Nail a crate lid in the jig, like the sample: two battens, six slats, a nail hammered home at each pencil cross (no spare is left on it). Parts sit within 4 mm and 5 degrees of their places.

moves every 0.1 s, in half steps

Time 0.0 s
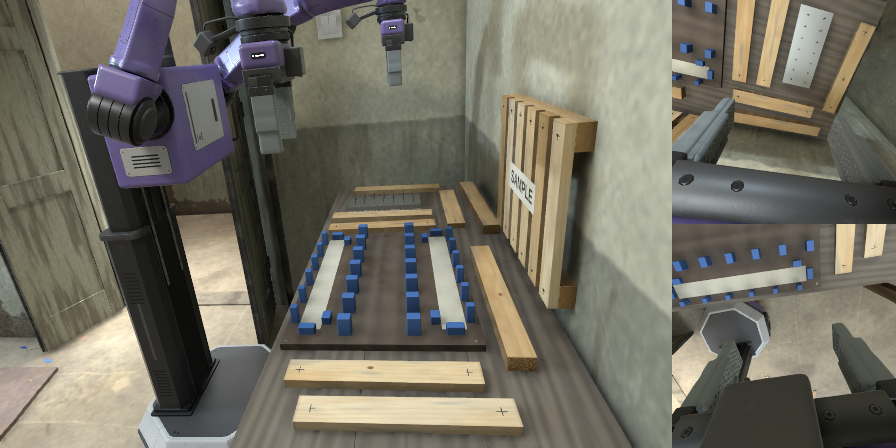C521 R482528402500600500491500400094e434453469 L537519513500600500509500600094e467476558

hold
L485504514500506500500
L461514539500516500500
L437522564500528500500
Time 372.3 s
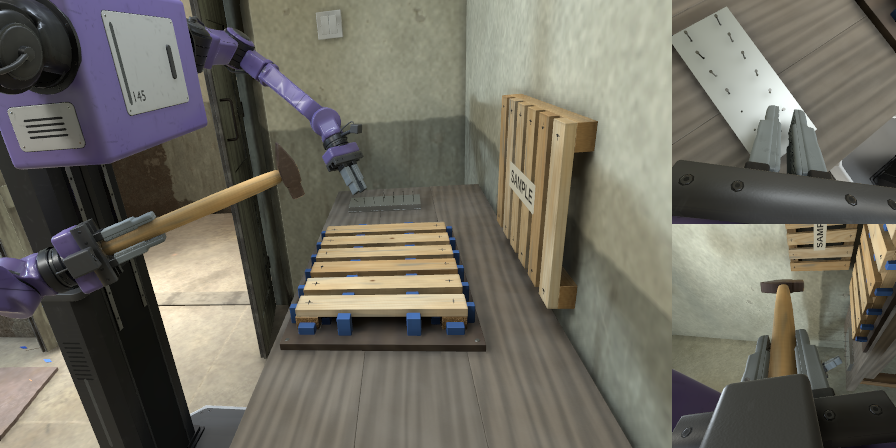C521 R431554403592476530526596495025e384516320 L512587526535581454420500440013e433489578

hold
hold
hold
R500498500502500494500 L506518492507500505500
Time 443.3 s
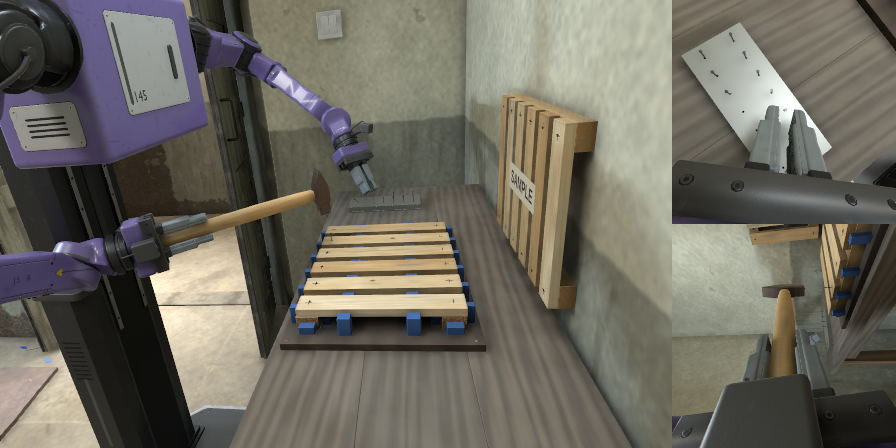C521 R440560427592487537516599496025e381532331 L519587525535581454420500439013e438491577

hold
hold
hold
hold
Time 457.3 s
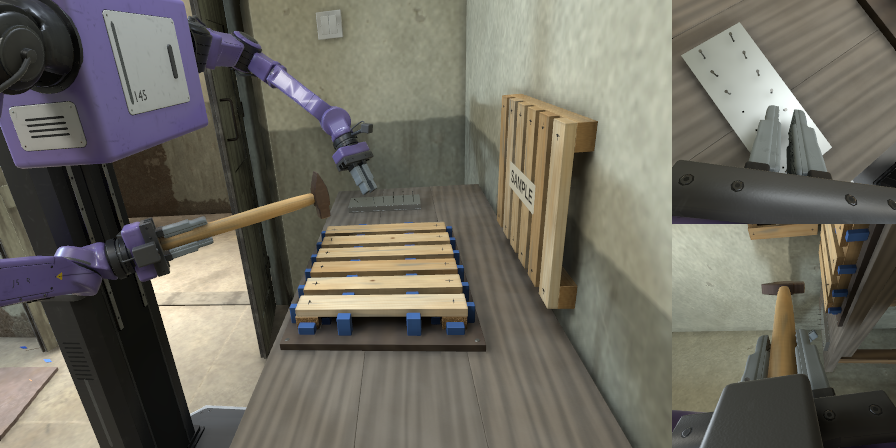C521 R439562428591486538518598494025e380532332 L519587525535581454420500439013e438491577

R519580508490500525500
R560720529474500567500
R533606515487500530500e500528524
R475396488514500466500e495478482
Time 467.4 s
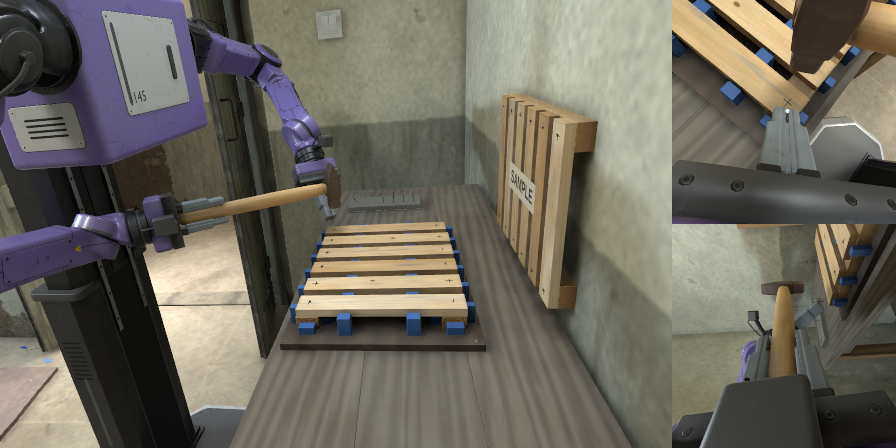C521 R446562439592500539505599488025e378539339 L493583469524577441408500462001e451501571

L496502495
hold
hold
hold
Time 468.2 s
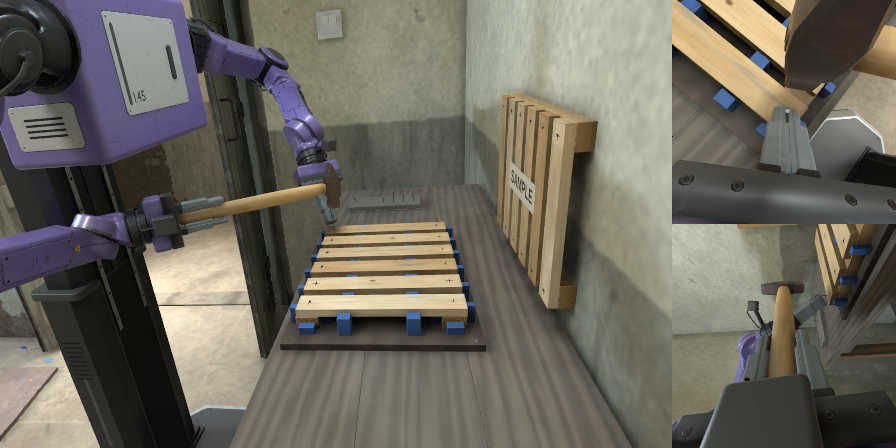C521 R446562439592500539505599488025e378539339 L494584466521582447407500462001e457504568

L503508492
L500508500
hold
hold
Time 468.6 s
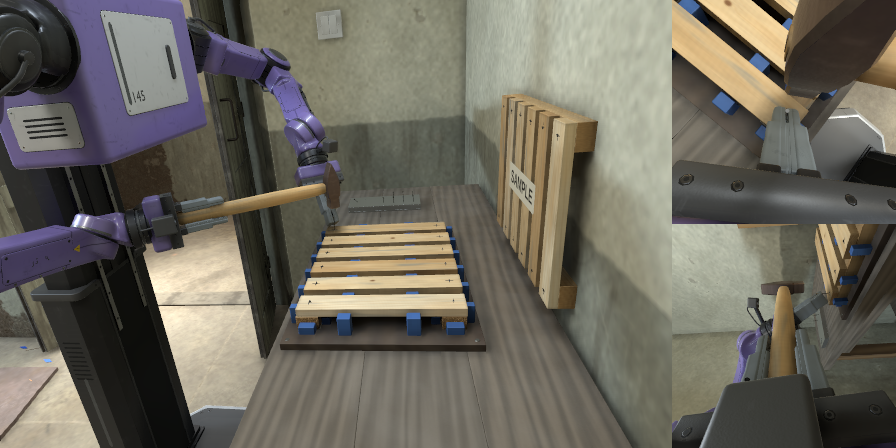C521 R446562439592500539505599488025e378539339 L494584465522583448407500462001e458504566

L499508502
hold
hold
R501496513499500494500
R499496523
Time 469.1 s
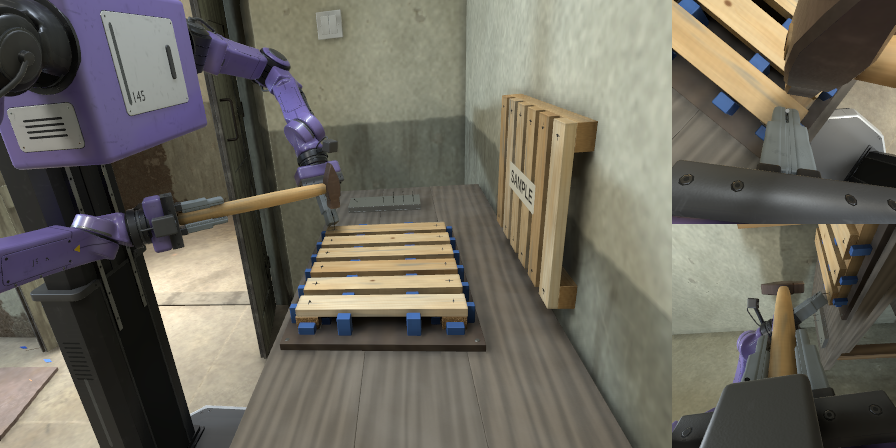C521 R446562439592500539505599488025e378539339 L494584465522582448407500462001e458504567

R499496523499500494500
hold
hold
hold
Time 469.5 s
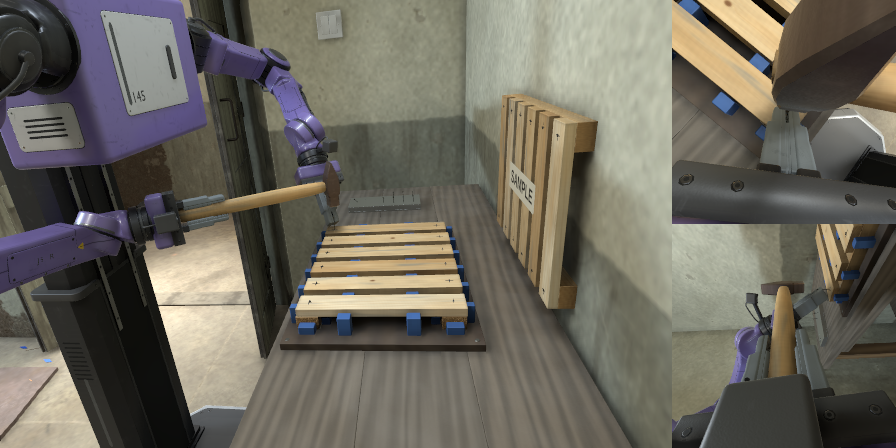C521 R446562442592500539506599487025e378541341 L494584465522582448407500462001e458504567

R502496501
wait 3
R501556503
R499598504
R501550503501500496500
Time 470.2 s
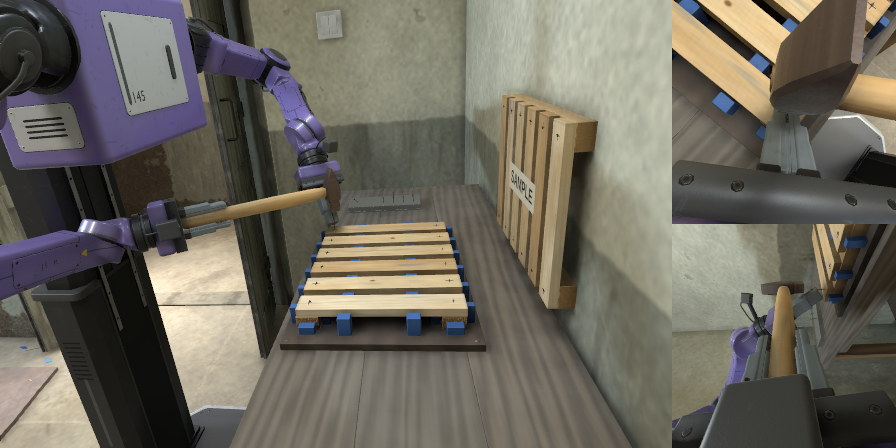C521 R446568443592499539506599487025e378543343 L494584465522582448407500462001e458504567

R502460497
R503424495
R503436495
hold
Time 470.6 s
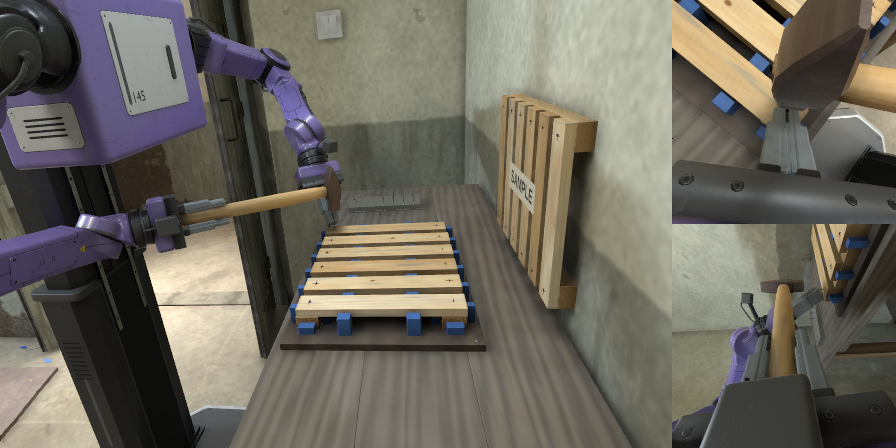C521 R446563442592501539505599486025e378541341 L494584465522582448407500462001e458504567

hold
hold
R500496500
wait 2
R499476504506500485500 L499508502502500501512
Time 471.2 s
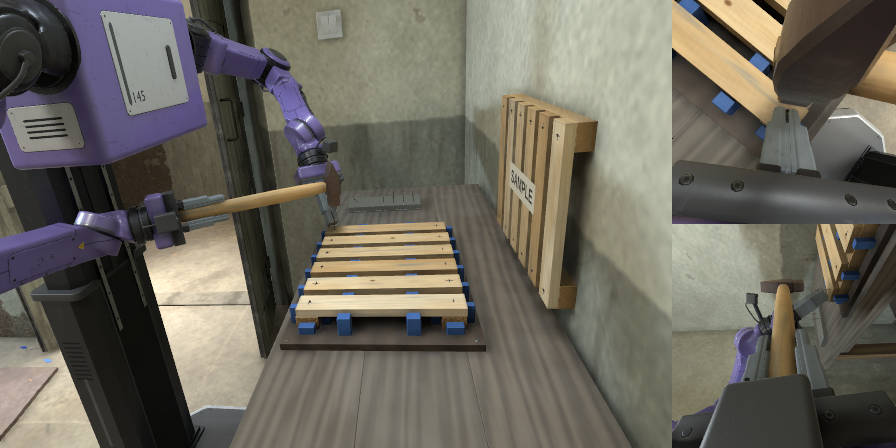C521 R446562442592500539506599486025e378541341 L494584465522582448407500462001e458504567

R497456508511500473500 L497504505
R496440509514500466500 L490480522
R493438510514500466500 L481452545
R495452507511498473500 L470436572
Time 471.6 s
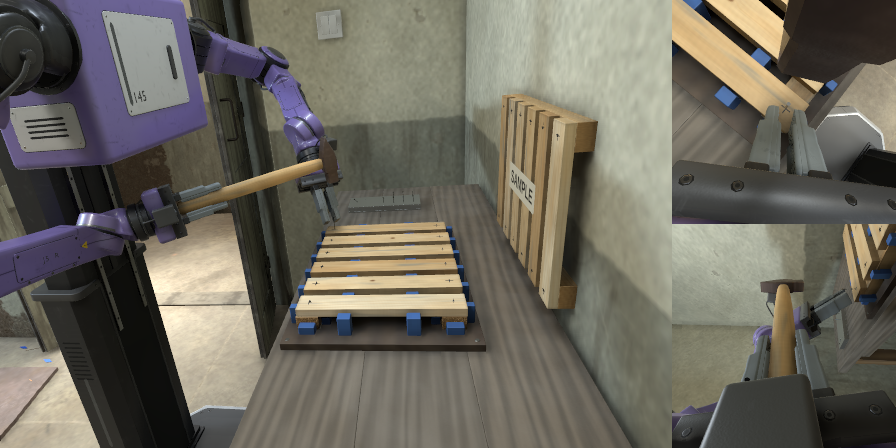C521 R446554443591486539519598492025e380542342 L493583468521583448407500462013e456502569

L465438583
R498486503503500492500 L470456565
R500494500 L482476536
hold
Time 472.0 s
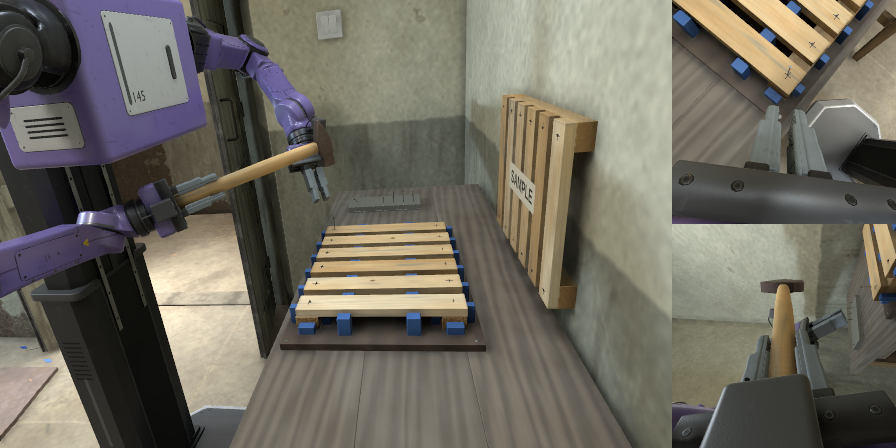C521 R445551444590481539524597494025e380543342 L489574479521583448407500462013e443494575

hold
hold
hold
R497482501504500491500
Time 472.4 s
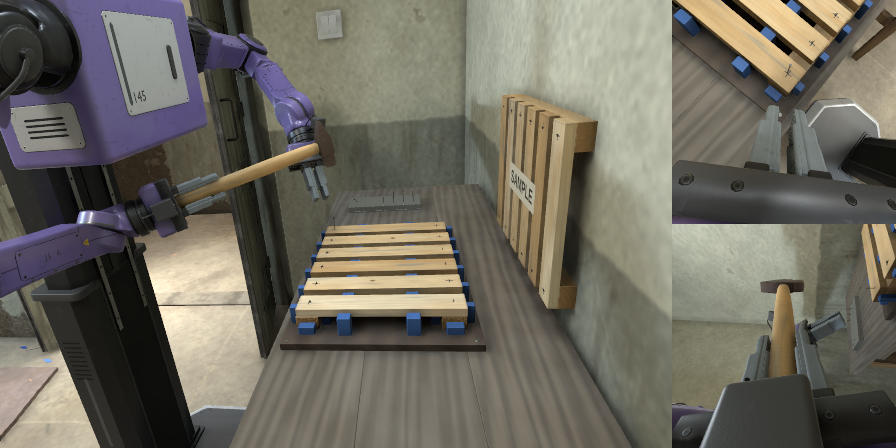C521 R445551444590481539523597494025e380543342 L489574479521583448407500462013e442493576

R500470500506500487500
R500470500
R500504500504500498500e493498500
R497638501487500537500
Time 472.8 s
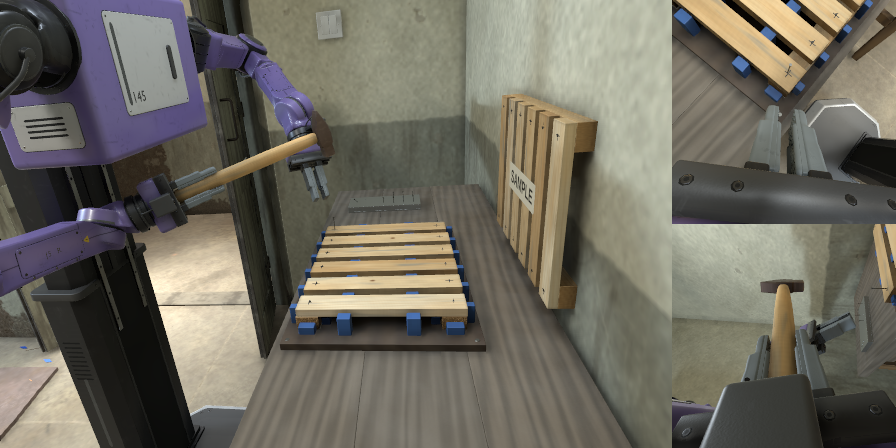C521 R445548444590477538526596496025e380543342 L489574479521583448407500462013e442493576

R491740499474500567500
R494626498486500534500
R499426497511500473500
R501344498518498456500
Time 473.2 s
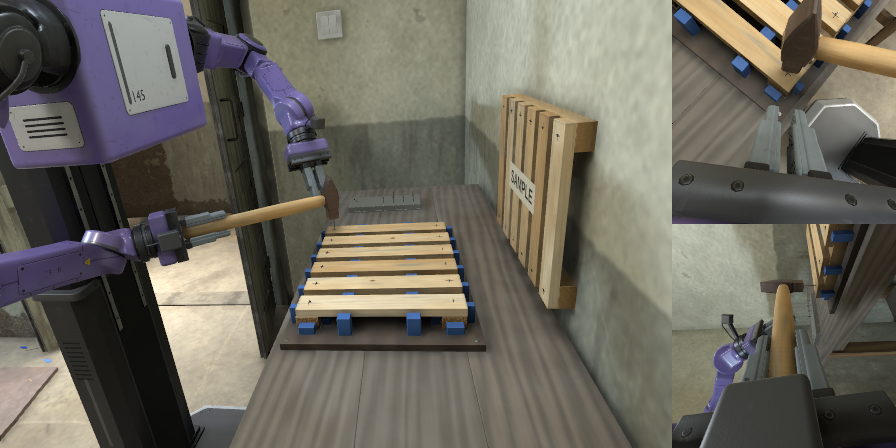C521 R444568444592497539508599488025e378543344 L488574479521583448407500462013e442493575

R504364498516500462500
hold
hold
hold
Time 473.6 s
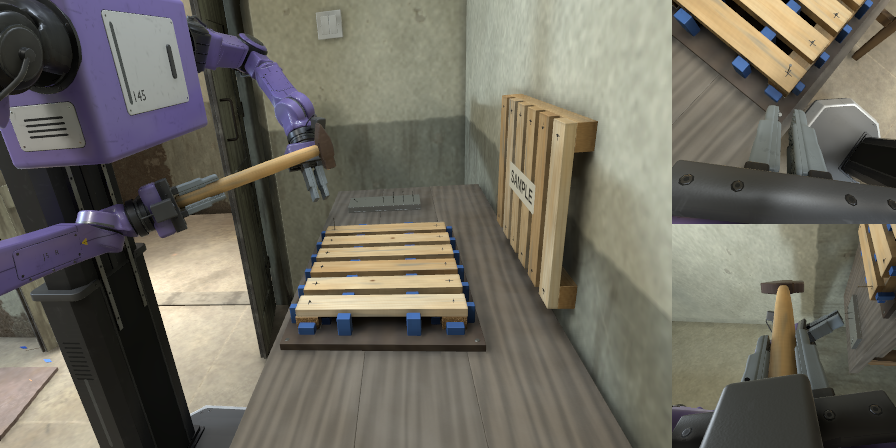C521 R445551444590482539522597494025e379542342 L489574479521583448407500462013e442493575

R500494500503500492500
R500496500
hold
hold
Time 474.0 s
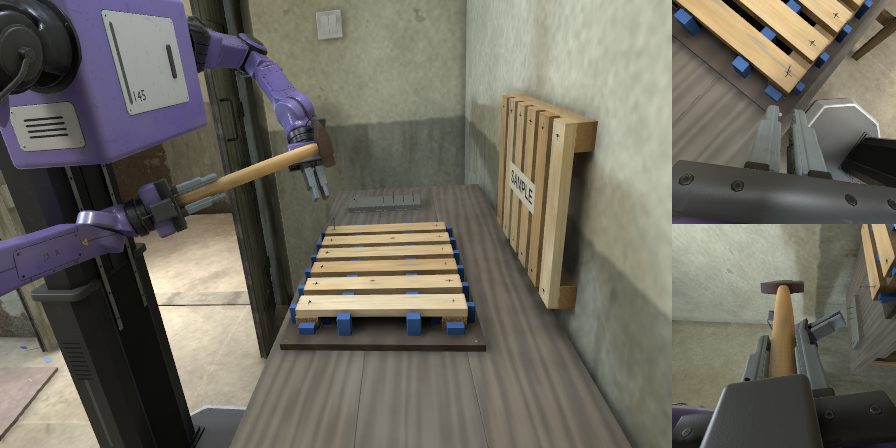C521 R445551444590481539523597495025e380542342 L489574479521583448407500462013e442493575

hold
R482482490507500490500 L526504532500496500500
R466470482509500487500 L551506564500492500500
R466470482509500487500 L575508592498486499500
R483504493504500498500 L581510601498486499500
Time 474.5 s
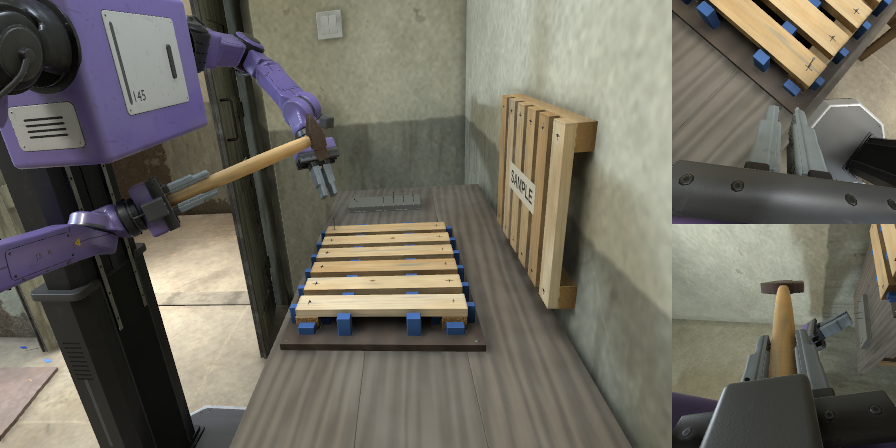C521 R441548442589477538526596497025e379541341 L495575487523583449409500459013e439492576

R523638513486500539500 L585510606498484499500
R547740523473500569500 L586510605498486499500
R525614510487500530500e493514522 L588510606498484499500
R479402488514500466500 L588510606498486499500
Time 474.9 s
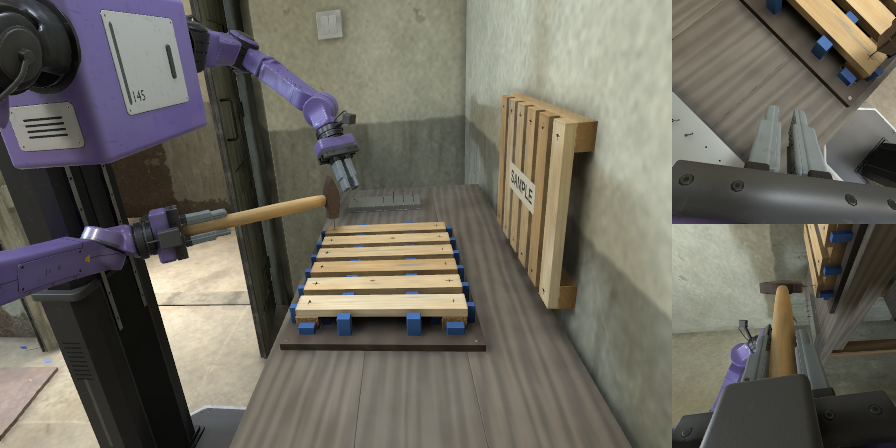C521 R446570444592499539505599489025e379544345 L508577503527582450412500452013e437490577

R457320481522500447500 L586510605498484499500
R471370485518500459500 L584508603499486497500
R514580507493500517500 L584508603499484497500
R546722522474500562500 L583514602499486497500
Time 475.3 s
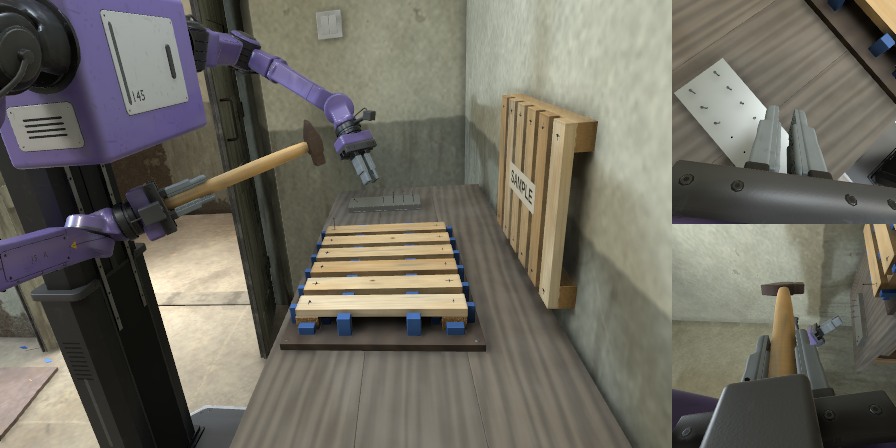C521 R441553442590481538522598496025e378541341 L522578519532582452416500445013e439491577

R525610512488500528500 L573538591500486500500
R482402490515500467500 L560558575500490500500
R460320480522500447500 L538554548
R474372485517500461500 L518532524501496498500
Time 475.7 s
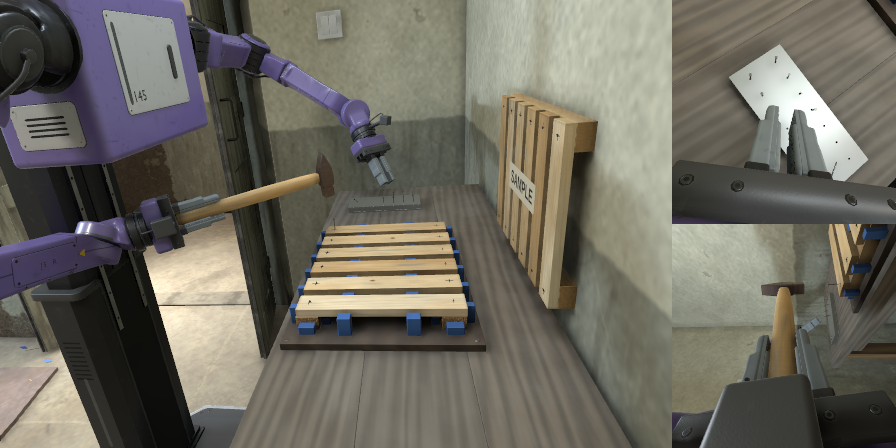C521 R443556443591486539518598494025e378541342 L532585532534581453420499440013e445494574

R514586505492500519500 L504512508
R543730519473500564500e490530546
R522612510489500531500
R480396491515500467500
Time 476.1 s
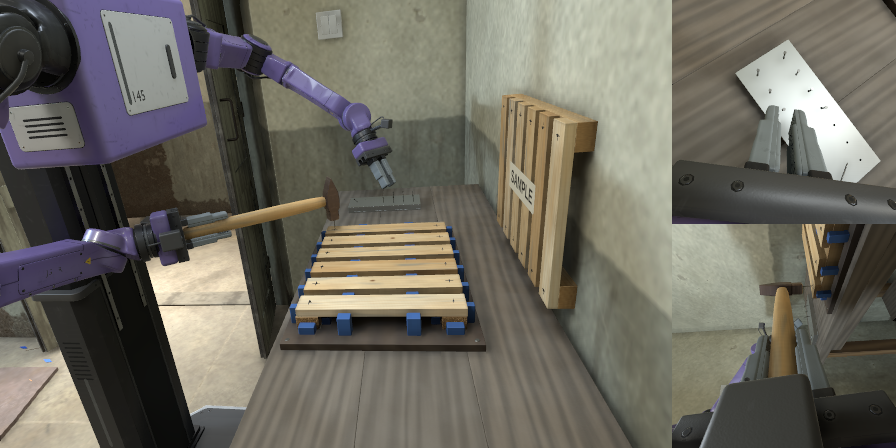C521 R446572444592499539506599489026e378544346 L533587533535581454420500440013e446494574

R460314480523500448500
R474368485518500459500
R514584505492500519500
R541730521473500564500
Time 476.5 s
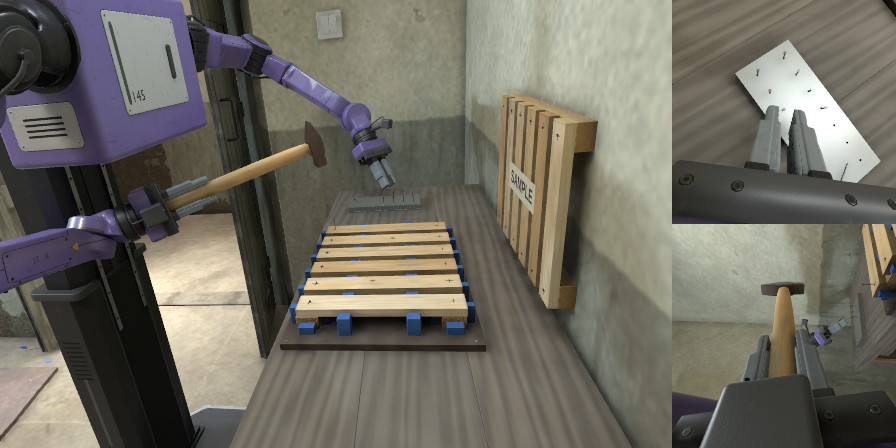C521 R442554442590482539522598496025e378541341 L533587533535581454420500440013e446494574

R516614508487500530500
R469400486515500467500
R446318476522500447500
R468368483519500462500
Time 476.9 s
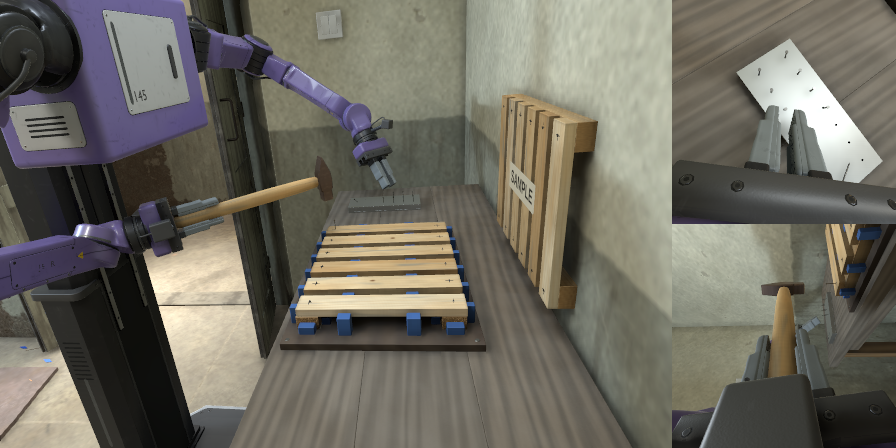C521 R441558442591487539517598494025e378541341 L533587533535581454420500440013e446494574

R522580510492500519500e494514523
R562722530473500564500e493536553
R531608514488500528500e493516524
R473398486516500465500e500484478
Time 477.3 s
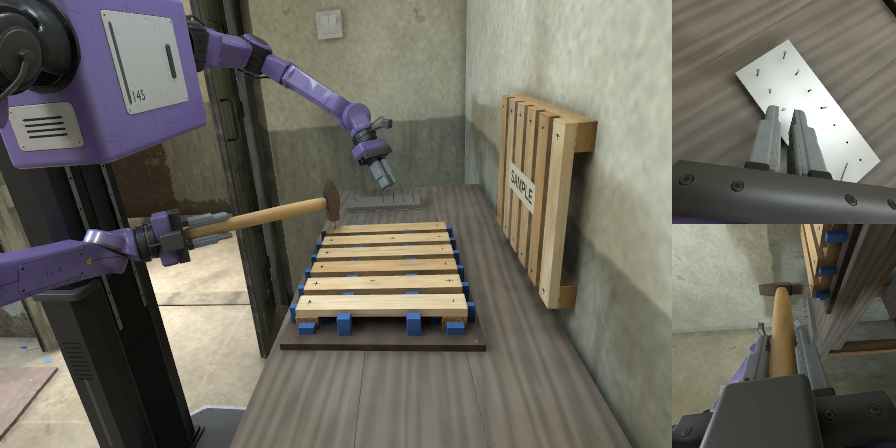C521 R446572444592499539505599489026e378544346 L533587533535581454420500440013e446494574

R443318473523500448500e498466453
R463368480520500460500
R519580508492500519500
R560722529473500564500
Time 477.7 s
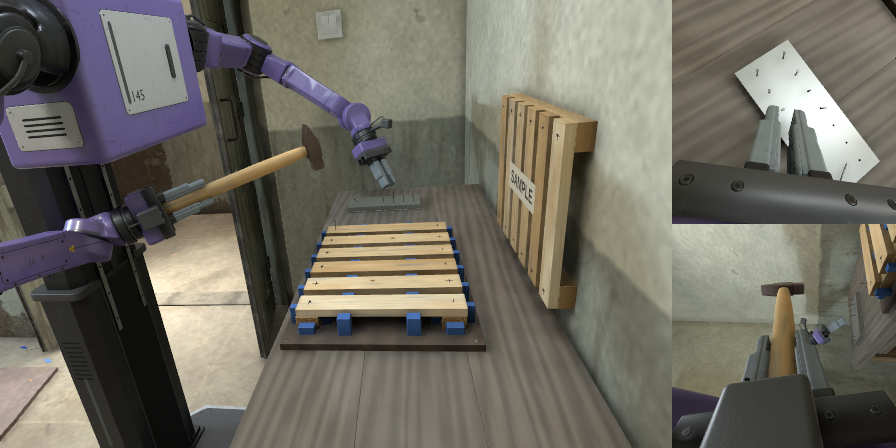C521 R440555442590482539521598496025e378540341 L532586533535581454420500440013e446494574

R530608516487500530500
R473398486515500464500
R443318473523500445500
R463370480518502464500
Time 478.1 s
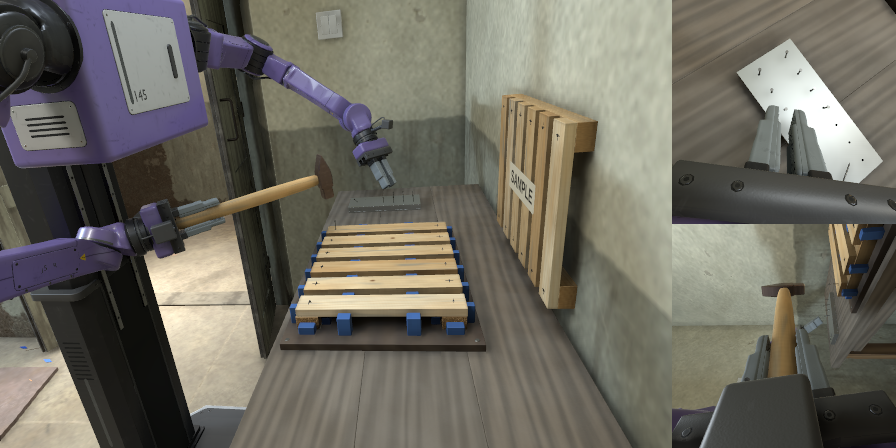C521 R442558442591484539519598495025e378541342 L533587534535581454420500440013e446494574

R519580508491500523500
R560722529472500566500
R533608515487500530500e493516524
R475398488515500464500e495484479
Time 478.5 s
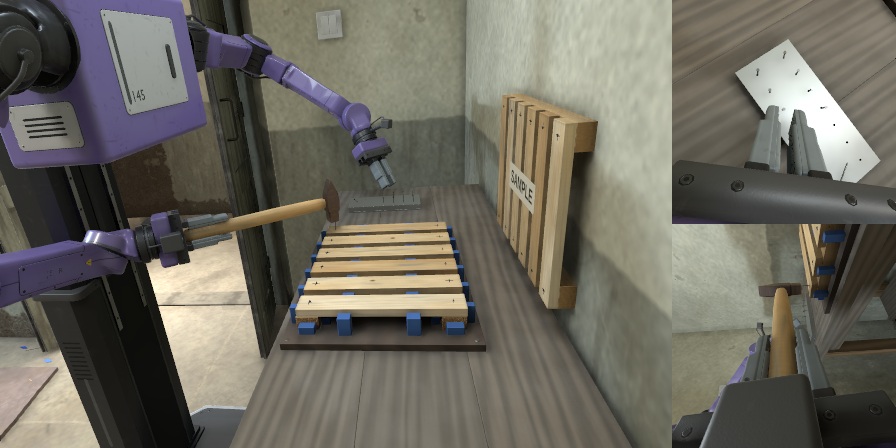C521 R446573444592500539505599489026e378544346 L533587533535581454420500440013e446494574

R443316473524500446500e492466456
R463370480516500465500e496476471
R519580508490500525500e498512518
R560722529471500567500e500538553
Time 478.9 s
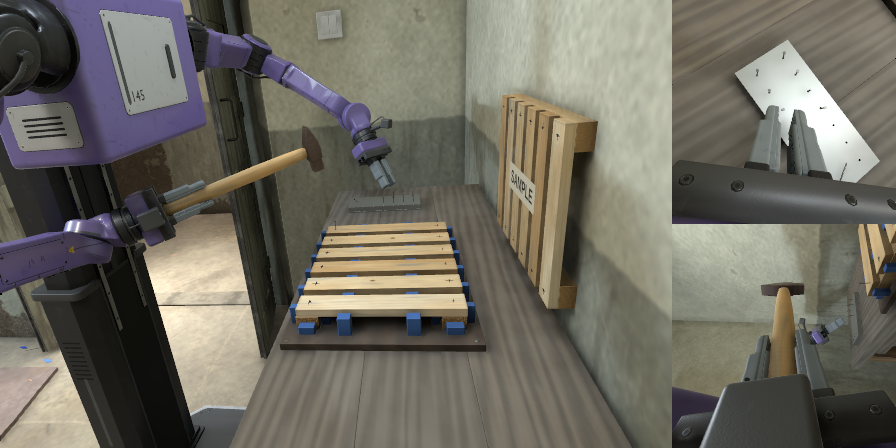C521 R440556442590483539521598496025e377540341 L532586533535581454420500440013e446494574

R535614516487500533500
R478408490514500469500
R446330476521500451500
R457354478
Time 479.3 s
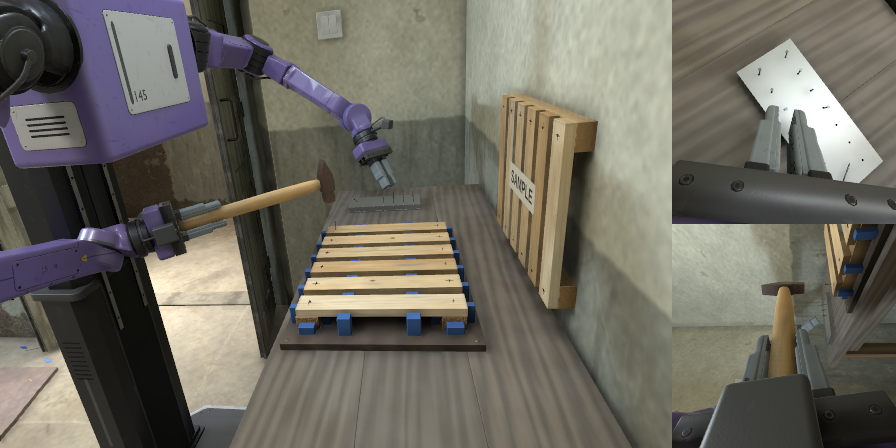C521 R442560443591487539517598494025e377541343 L533587534535581454420500440013e446494574

R477434487509500480500
hold
R500490500
hold
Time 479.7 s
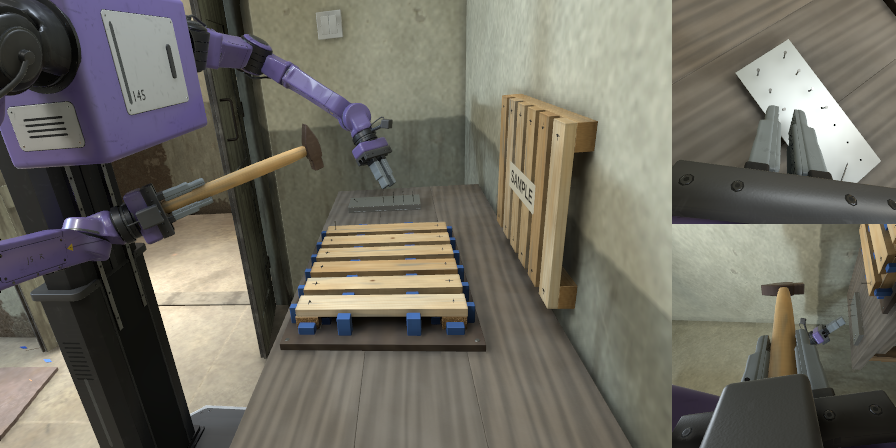C521 R440552441590480539523597497025e377539340 L533587533535581454420500440013e446494574

R498494499505500493500
hold
hold
hold
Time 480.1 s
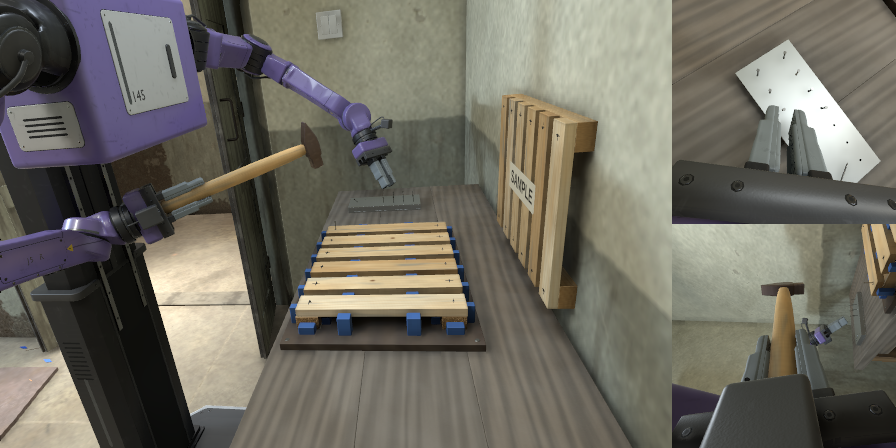C521 R439552441590479538524597498025e377539341 L533587533535581454420500440013e446494574

R498490499503502492500
R504510501501502498500 L500500500
R539634517485502536500
R565738530472500566500
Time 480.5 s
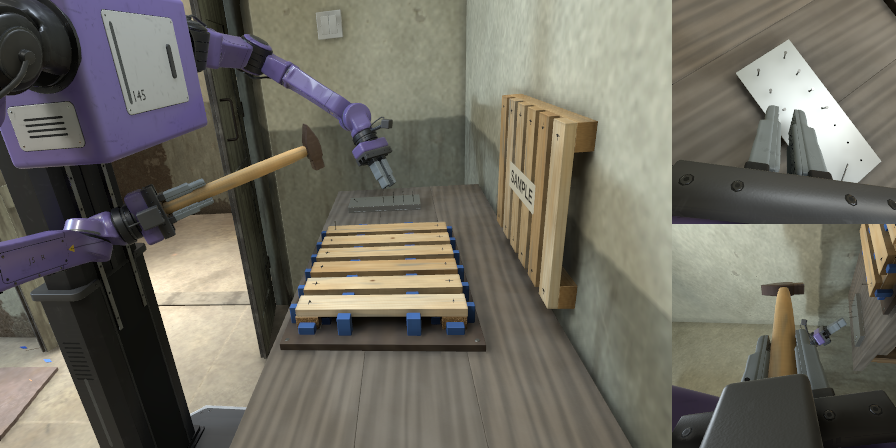C521 R441555442591482538521598496025e377540342 L533587533535581454420500440013e446494574

R531612514488500528500
R473398486515500464500
R443318473523500448500
R463368480519500462500
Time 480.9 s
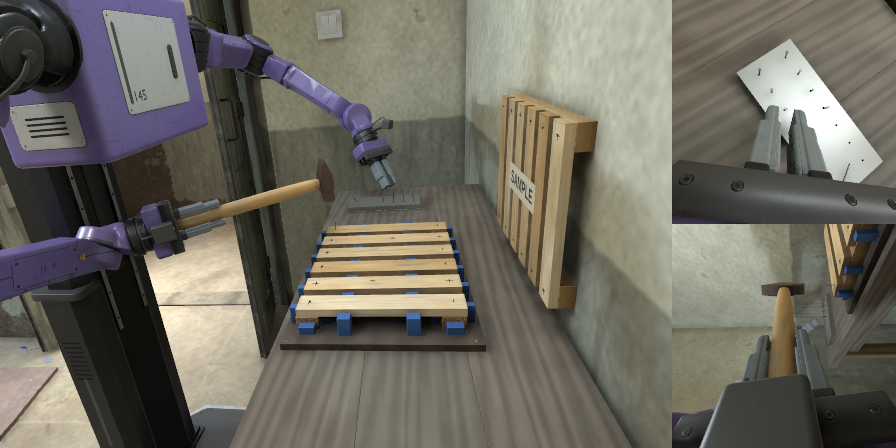C521 R442559442591486538517598494025e378541342 L533587534535581454420500440013e446494574

R519580508494500520500
R560722529473500564500e494536554
R531608514487500530500e492516526
R473398486515500464500
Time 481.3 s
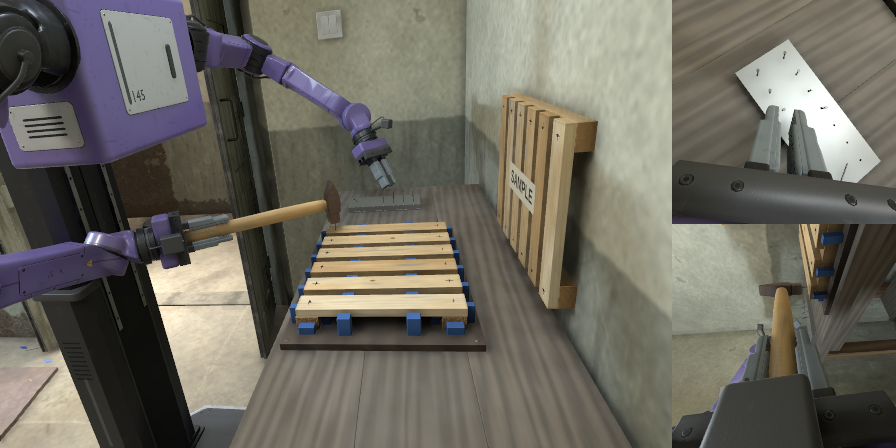C521 R446574444592499538505599490026e378544347 L533587533535581454420500440013e446494574

R444318472522500447500
R461368479518500459500
R519580508492500519500
R560722529473500564500
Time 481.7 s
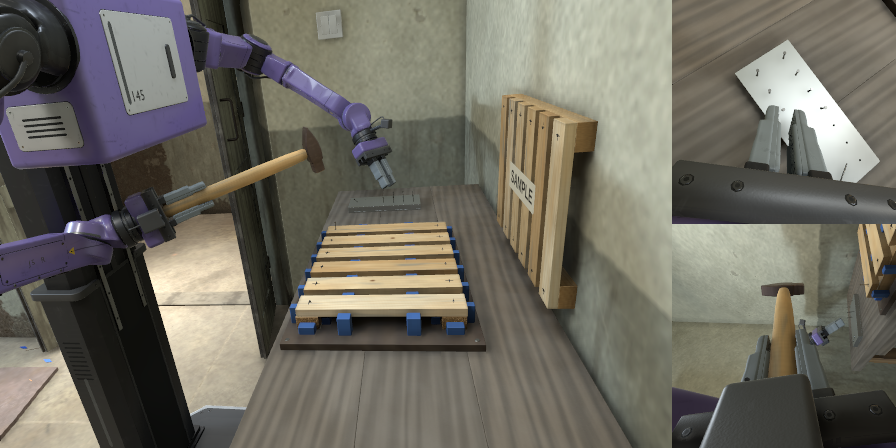C521 R440556441591482538521598496025e377540342 L533587533535581454420500440013e446494574

R532608517487500530500
R475398488516500465500
R443318473523500448500
R463372480516500465500
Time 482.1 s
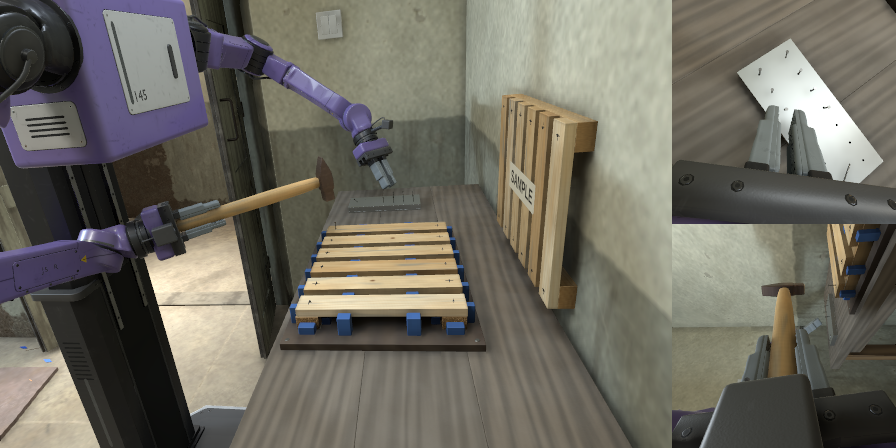C521 R442559442591484538519598495025e377541343 L533587534535581454420500440013e446494574

R519580508491500523500
R560722529473500564500
R530608516488500528500e492516526
R473396486515500464500e495482479
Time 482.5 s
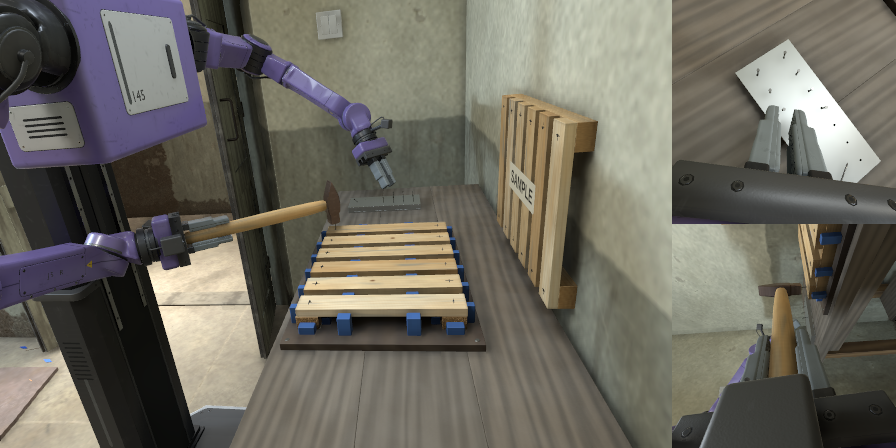C521 R446574444592499538505599490026e378544347 L533587533535581454420500440013e446494574

R444316472522500447500e490462454
R463370480516502465500e494476469
R519580508491500523500
R560722529474500567500
